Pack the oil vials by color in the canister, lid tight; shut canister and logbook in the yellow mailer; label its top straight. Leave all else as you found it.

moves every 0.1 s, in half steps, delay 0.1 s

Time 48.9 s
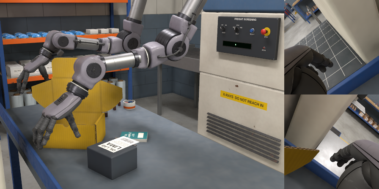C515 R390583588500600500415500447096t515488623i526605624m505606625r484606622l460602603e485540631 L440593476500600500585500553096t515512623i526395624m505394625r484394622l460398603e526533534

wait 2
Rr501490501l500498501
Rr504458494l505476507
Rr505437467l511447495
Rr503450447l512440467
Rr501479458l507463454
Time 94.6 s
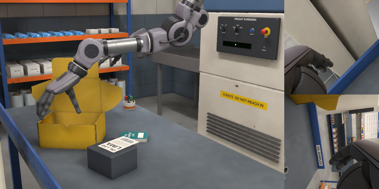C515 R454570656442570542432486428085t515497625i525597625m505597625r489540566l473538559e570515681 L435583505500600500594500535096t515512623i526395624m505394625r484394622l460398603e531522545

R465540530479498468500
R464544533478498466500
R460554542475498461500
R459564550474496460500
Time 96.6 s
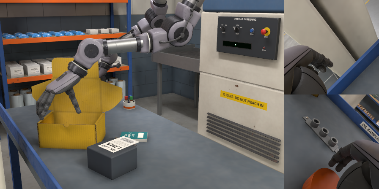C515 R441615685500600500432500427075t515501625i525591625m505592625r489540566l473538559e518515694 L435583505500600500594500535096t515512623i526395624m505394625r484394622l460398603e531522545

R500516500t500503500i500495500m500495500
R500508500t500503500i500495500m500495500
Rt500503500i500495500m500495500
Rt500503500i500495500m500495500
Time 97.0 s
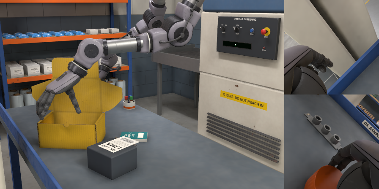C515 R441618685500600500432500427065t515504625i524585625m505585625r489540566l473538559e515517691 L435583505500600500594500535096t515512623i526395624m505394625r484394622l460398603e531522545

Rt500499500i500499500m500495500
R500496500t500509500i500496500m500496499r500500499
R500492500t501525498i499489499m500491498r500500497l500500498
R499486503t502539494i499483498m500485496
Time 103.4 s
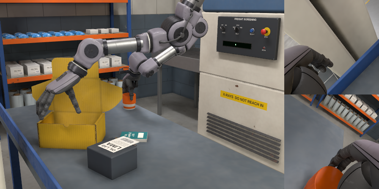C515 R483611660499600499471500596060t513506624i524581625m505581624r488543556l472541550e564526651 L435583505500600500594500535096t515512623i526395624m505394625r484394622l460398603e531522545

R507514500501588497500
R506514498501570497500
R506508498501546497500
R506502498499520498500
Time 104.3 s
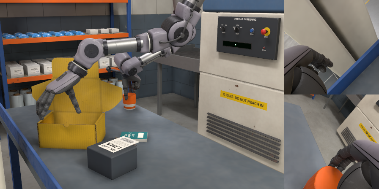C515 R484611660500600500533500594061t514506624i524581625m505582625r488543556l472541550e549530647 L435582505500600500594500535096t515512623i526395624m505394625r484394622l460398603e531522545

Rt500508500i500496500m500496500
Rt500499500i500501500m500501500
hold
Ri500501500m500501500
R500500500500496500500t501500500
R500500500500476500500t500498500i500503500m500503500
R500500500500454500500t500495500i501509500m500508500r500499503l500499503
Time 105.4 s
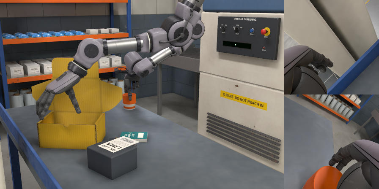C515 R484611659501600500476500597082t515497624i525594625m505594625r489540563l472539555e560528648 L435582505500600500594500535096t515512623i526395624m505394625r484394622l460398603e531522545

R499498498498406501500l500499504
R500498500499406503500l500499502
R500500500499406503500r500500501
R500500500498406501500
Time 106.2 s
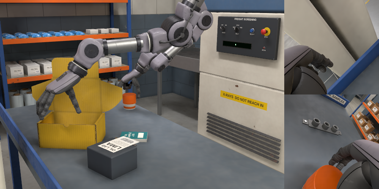C515 R484611659501600500400501500080t515499624i525594625m505594625r489540566l473538559e573517671 L435583505500600500594500535096t515512623i526395624m505394625r484394622l460398603e531522545

R500500500500438500500
R500500500500436500500
R503500501500430500500
R502500499500424500500
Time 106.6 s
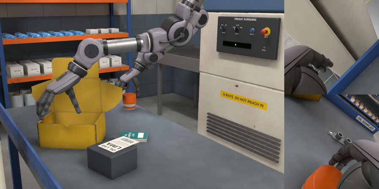C515 R484611659500600501411500454080t515499624i525594626m505594625r489540566l473538559e570515681 L435583505500600500594500535096t515512623i526395624m505394625r484394622l460398603e531522545

R502500499501416497500
R502498499501410497500
R500498500499406498500
R501500502499406498500
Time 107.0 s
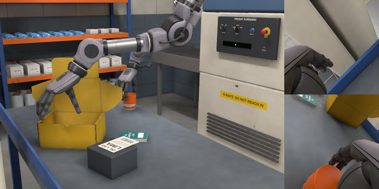C515 R484611659499600502456501410080t515499624i525594626m505594625r489540566l473538559e557513694 L435583505500600500594500535096t515512623i526395624m505394625r484394622l460398603e531522545

R501500502499404498500
R501500502501406497500
R501500502501404497500
R501500502501408497500
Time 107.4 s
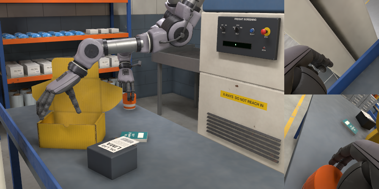C515 R484611659498600500524501403080t515499624i525594626m505594625r489540566l473538559e543516694 L435583505500600500594500535096t515512623i526395624m505394625r484394622l460398603e531522545

R502500503502422496500
R502500503502438496500
R501500502502464496500
hold
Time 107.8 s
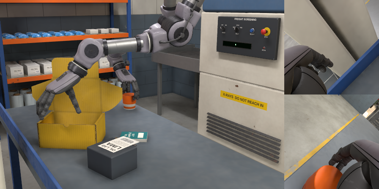C515 R484610659499600499570500428080t515499624i525594626m505594625r489540566l473538559e535523684 L435583505500600500594500535096t515512623i526395624m505394625r484394622l460398603e531522545

hold
R501502502
Rt500502500i500499500m500498500
Rt500506500i500495500m500495500
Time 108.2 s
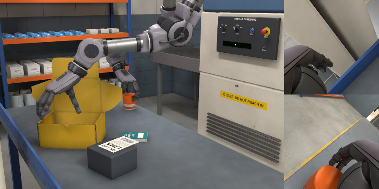C515 R484611659500600500571500430080t515499624i525594626m505594625r489540566l473538559e534524683 L435583505500600500594500535096t515512623i526395624m505394625r484394622l460398603e531522545

Rm500495500
Rt500505500i500495500m500495500
Rt500505500i500495500m500495500
Rt500505500i500495500m500495500
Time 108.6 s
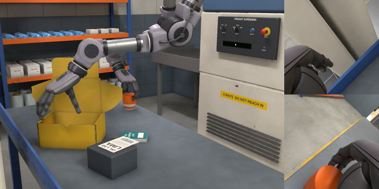C515 R484611659500600500571500430068t515505624i524589625m505588625r489540566l473538559e534524683 L435583505500600500594500535096t515512623i526395624m505394625r484394622l460398603e531522545

Rt500500501i500495500m500495500
Rt500499500i500495500m500500501
Rt500508500i500498500m500497500
Rt501525497i499493499m500491498r500500498l500500498
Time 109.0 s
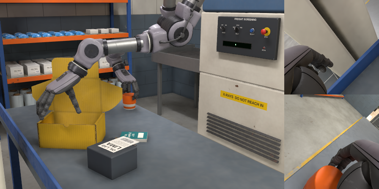C515 R485611659500600500571500430064t515505625i524584625m505585626r489540566l473538559e534524683 L435583505500600500594500535096t515512623i526395624m505394625r484394622l460398603e531522545

Rt502537493i499486498m500484496r500500497
Rt503539492i499482498m500481496r500500497l500500497
Rt504539491i498479498m500478495r500500497
R500504500r500500497l500500498
R500508500500504500500r500500497l500500498
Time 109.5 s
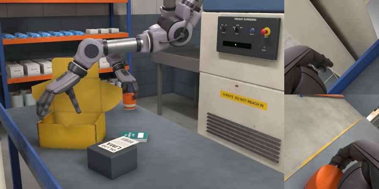C515 R485611659500600500571500430059t514510624i524584625m505585625r489540563l473538556e534524683 L435583505500600500594500535096t515512623i526395624m505394625r484394622l460398603e531522545

R500512500501522502500m500479495r500500497l500500498
R500514500501546502500
R500514500500570500500r500501497l500501498
R500514500498588501500
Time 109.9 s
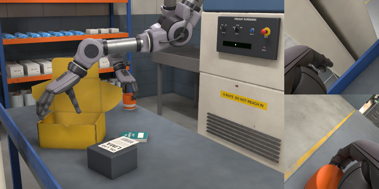C515 R485611659500600501558500419059t514510624i524584625m505585625r489540559l473538554e535522686 L435583505500600500594500535096t515512623i526395624m505394625r484394622l460398603e531522545

R500512500499596503500
R500512500501594502500t503539491m500480496r500501499l500501498
R500514500500596500500
R499514503501594502500
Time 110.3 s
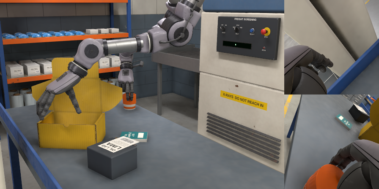C515 R485611659500600500495501400059t515510624i524584625m505585625r488541557l473539552e546515695 L435583505500600500594500535096t515512623i526395624m505394625r484394622l460398603e531522545

R499512503501596502500r500502499l500501500
R501512502501596502500
R501512502501586502500
R502514503501578502500
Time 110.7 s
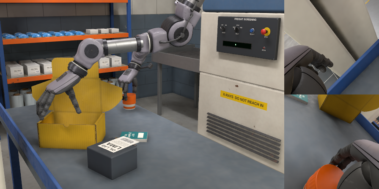C515 R484611659501600500433501426059t515510624i524584625m505585625r488543556l472540551e561513691 L435583505500600500594500535096t515512623i526395624m505394625r484394622l460398603e531522545

R502512503503572501500
R504512502502566499500
R504514500500560500500
R506512501500560500500
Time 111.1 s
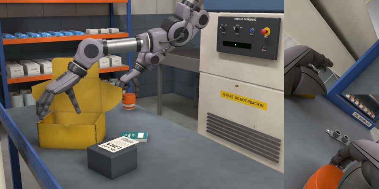C515 R484611659501600500404501471059t515510624i524584625m505585625r488543555l472540551e571516677 L435583505500600500594500535096t515512623i526395624m505394625r484394622l460398603e531522545

R506512501502566499500
R506514501502568499500
R506514501502576499500
R506512501502586499500
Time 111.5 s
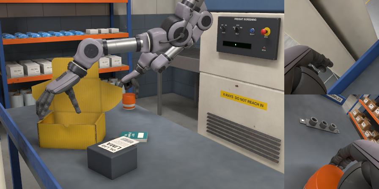C515 R483611659500600500402500518059t514510624i524584625m505585625r488543555l472540551e573518669 L435582505500600500594500535096t515512623i526395624m505394625r484394622l460398603e531522545

R507514503500592500500
R507514503500594500500
R507512503501596497500
R508514502501596497500
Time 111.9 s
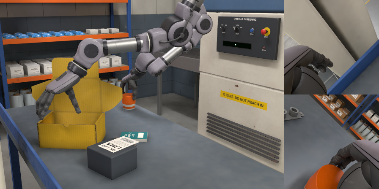C515 R483611659499600499433500574059t514510624i524584625m505585625r488543555l472540551e570523656 L435582505500600500594500535096t515512623i526395624m505394625r484394622l460398603e531522545

R508514502501596497500
R508514502501596497500
R510514501500588496500
R510512501500572496500
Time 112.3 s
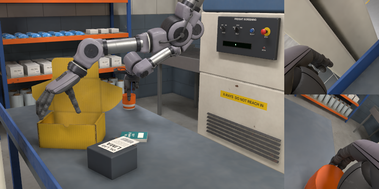C515 R483612659498600500497500600059t514510624i524584625m505585625r488543555l472540551e557528647 L435582505500600500594500535096t515512623i526395624m505394625r484394622l460398603e531522545

R510510501500550496500
R509502499501524497500
R509500499
hold
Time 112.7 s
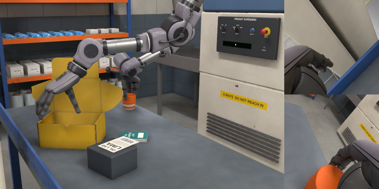C515 R483611659499600500533500594059t514510624i524584625m505585625r488543555l472540551e549531646 L435582505500600500594500535096t515512623i526395624m505394625r484394622l460398603e531522545

hold
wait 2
R502500499t501520497i499490499m500489498
Rt500499500i500499500m500499500
Ri500501500m500501500
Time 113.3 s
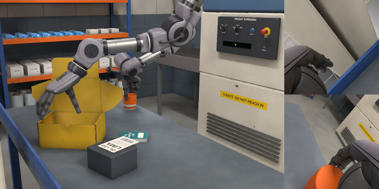C515 R484611659500600500534500594060t514509624i524584625m505585625r488543555l472540551e549531646 L435582505500600500594500535096t515512623i526395624m505394625r484394622l460398603e531522545

hold
Rt500501500i500501500m500501500
R500500500500496500500i500501500m500501500
R500498500500476500500t500496500i500505500m500505500 L500500500
R501500502500454500500t501492500i501508500m500509500r500498504l500498504
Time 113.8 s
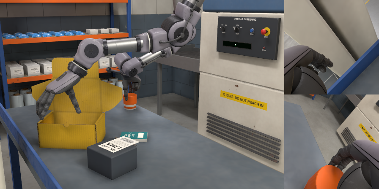C515 R484611659500600500530500595065t514507624i524586625m505587625r488543555l472540551e549530646 L435582505500600500594500535096t515512623i526395624m505394625r484394622l460398603e531522545

R501502502500432500500t501490500i501510500m500510500r500497506l501497505
R500500500500414500500t501495500i501505500m500505500r500499506l501498506
R502498499500408500500i500501500m500501500r500499506l500499504
R502500499498406501500t500501500i500498500m500498500r500499505l500500503
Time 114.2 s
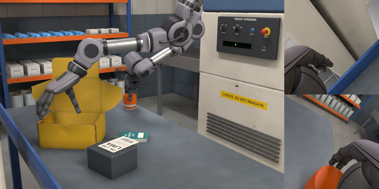C515 R484611659501600500477500597083t515498624i525596626m505597625r488541562l473537557e560528648 L435582505500600500594500535096t515512623i526395624m505394625r484394622l460398603e531522545

R500500500498406501500t500501500i500499500
R501498502499404503500t500501500m500498500l500500501
R501498502499406503500
R500500500498408501500
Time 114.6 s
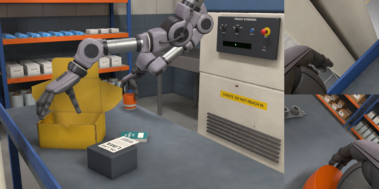C515 R484611659501600500419500559080t515499624i525594625m505595625r489540566l473537559e571522658 L435582505500600500594500535096t515512623i526395624m505394625r484394622l460398603e531522545

R500500500498414501500
R500498500498422501500
R501498502498428501500
R499500503500436500500
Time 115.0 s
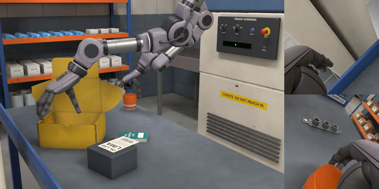C515 R485611659501600500400501500080t515499624i525594625m505594625r489540566l473537559e574517671 L435582505500600500594500535096t515512623i526395624m505394625r484394622l460398603e531522545

R499500503500440500500
R500500500500436500500
R500500500500432500500
R502500499499428498500
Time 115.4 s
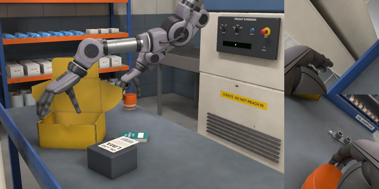C515 R485611659500600501411500455080t515499624i525594625m505594625r489540566l473537559e570515680 L435582505500600500594500535096t515512623i526395624m505394625r484394622l460398603e531522545

R500498500499422498500
R500500500499410498500
R500500500499404498500
R500498500499404498500
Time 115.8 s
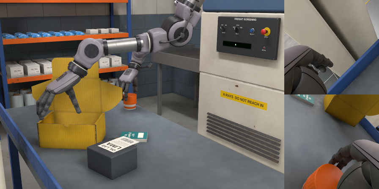C515 R485611659499600501453501412080t515499624i525594625m505594625r489540566l473537559e558512694 L435583505500600500594500535096t515512623i526395624m505394625r484394622l460398603e531522545

R501498502501406497500
R501500502501406497500
R499502503501408497500
R499502503501406497500
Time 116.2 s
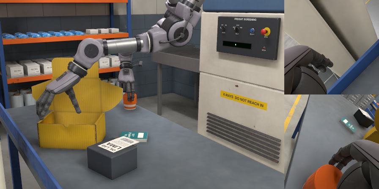C515 R485611659499600500521501402080t515499624i525594625m505594625r489540566l473537559e544516695 L435582505500600500594500535096t515512623i526395624m505394625r484394622l460398603e531522545

R500500500501420497500
R500500500502432499500
R501500502503460498500
R501500502503484498500
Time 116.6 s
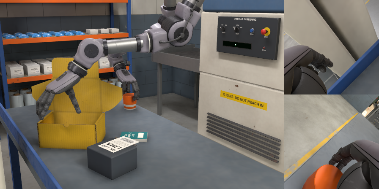C515 R485611659498600499569500428080t515499624i525594625m505594625r489540566l473537559e535523685 L435582505500600500594500535096t515512623i526395624m505394625r484394622l460398603e531522545

hold
hold
Rt500502500i500499500m500499500
Rt500505500i500496500m500496500
Rt500506500i500495500m500495500
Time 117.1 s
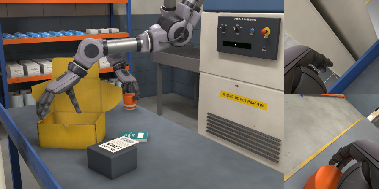C515 R485611659499600500571501430078t515500624i525594625m505594625r489540566l473537559e534524683 L435582505500600500594500535096t515512623i526395624m505394625r484394622l460398603e531522545

Rt500505500i500495500m500495500
Rt500505500i500495500m500495500
Rt500505500i500495500m500495500
Rt500505500i500495500m500495500
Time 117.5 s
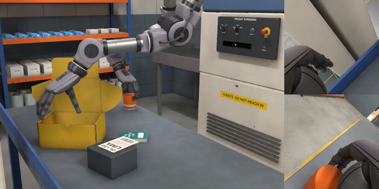C515 R485611659499600500571501430065t515507624i524587625m505587625r489540566l473537559e534524683 L435582505500600500594500535096t515512623i526395624m505394625r484394622l460398603e531522545

Rt499500500i500495500m500500499
Rt500510500m500495499
Rt501525497i499490499m500489498r500500497l500500498
Rt503539492i499483498m500482497
R500504500t503538492i499482498r500500497l500500497
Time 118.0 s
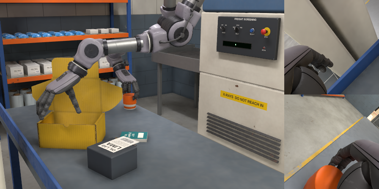C515 R485611659499600500571501430061t515509624i524584625m505586625r489540565l473537559e534524683 L435582505500600500594500535096t515512623i526395624m505394625r484394622l460398603e531522545

R500510500500502500500t504539491i498480498m500479496r500500497
R500512500500520500500l500500498
R500514500500542500500r500500497l500500498
R502514499500566500500r500501497l500500498
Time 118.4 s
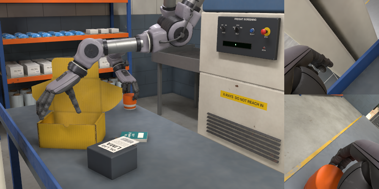C515 R485611660500600500568501426059t514511624i524584625m505586625r489540561l473537556e534523684 L435582505500600500594500535096t515512623i526395624m505394625r484394622l460398603e531522545

R502514499500584500500
R502514499500594500500m500480496r500501498l500501498
R500514500498596501500
R500514500499596503500r500501498l500501498
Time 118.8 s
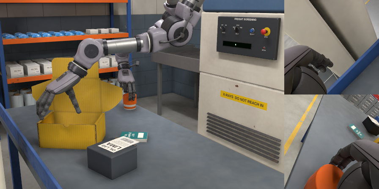C515 R485611659501600501517501402059t515511624i524584625m505586625r488541558l473538554e542517693 L435583505500600500594500535096t515512623i526395624m505394625r484394622l460398603e531522545

R501514502501598502500
R501514502501596502500
R501514502501594502500r500501499l500501499
R501514502501586502500
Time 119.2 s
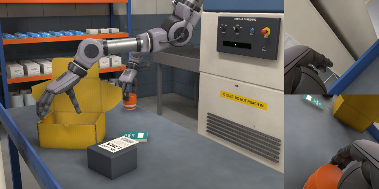C515 R485612659501600500449501414059t516511624i524584625m505585625r488542556l473539552e556513695 L435583505500600500594500535096t515512623i526395624m505394625r484394622l460398603e531522545

R501514502501578502500
R502514503501572502500
R504514502500564500500
R504514502500560500500
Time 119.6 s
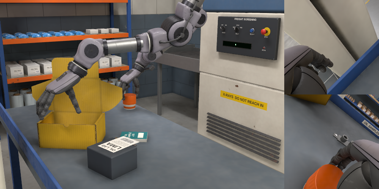C515 R484612659500600500410500457059t516511624i524584625m505585625r488543555l472540551e569515682 L435583505500600500594500535096t515512623i526395624m505394625r484394622l460398603e531522545

R506514501502556499500
R504514500502560499500
R504514500500566500500
R506514501500570500500
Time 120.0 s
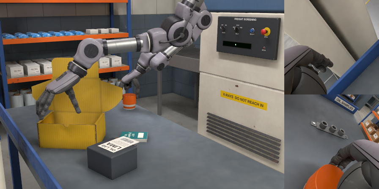C515 R484612659501600500400501499059t515511624i524584625m505585625r488543555l472540551e573517672 L435582505500600500594500535096t515512623i526395624m505394625r484394622l460398603e531522545

R506514501502578499500
R506514501502588499500
R506514501502596499500
R507514503502598499500
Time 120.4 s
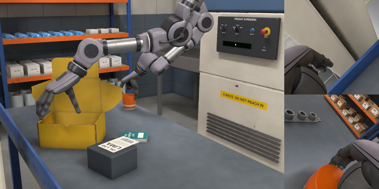C515 R484612659500600499415501553059t515511624i524584625m505585625r488543555l472540551e572521661 L435582505500600500594500535096t515512623i526395624m505394625r484394622l460398603e531522545

R507514503502596499500
R508514502501594497500
R508514502501594497500
R508514502501594497500
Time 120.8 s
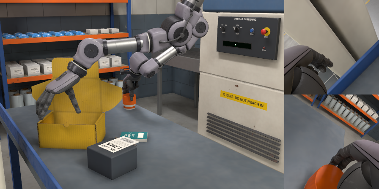C515 R483612659499600499471501596059t515511624i524584625m505585625r488543555l472540551e563526649 L435582505500600500594500535096t515512623i526395624m505394625r484394622l460398603e531522545

R509514499501580497500
R509512499501564497500
R506506498501538497500
R506502498
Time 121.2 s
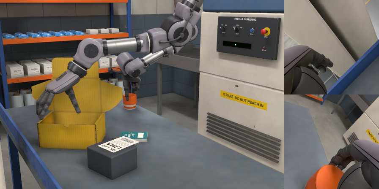C515 R484612659499600500527501596059t513511624i524584625m505586625r488543555l472540551e551530646 L435582505500600500594500535096t515512623i526395624m505394625r484394622l460398603e531522545

R504502500
hold
hold
hold
Lr501508501l500501501
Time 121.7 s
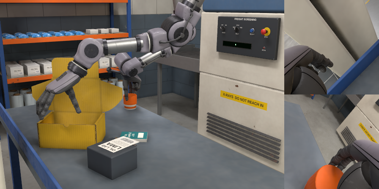C515 R484611659500600500533500594059t514511624i524584625m505586625r488543555l472540551e550530646 L435582505500600500594500535096t515512623i526395624m505394625r484394622l460398603e531522545

Lr503538496l504520506
Lr505562470l511551497
Lr504552450l512561470
Lr501526455l507539452
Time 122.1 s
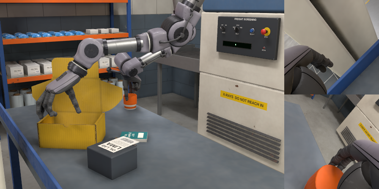C515 R484611659500600500533500594059t514511624i524584625m505586625r488543555l472540551e550530646 L435582505500600500594500535096t515512623i526395624m505394625r488448605l469437606e531522545

Lr500504474l502513464
Lr500500491
Lr500499496l500500495
R502492499 L514498496500502504500t500497501i500503501m500503500r500500498l500499496
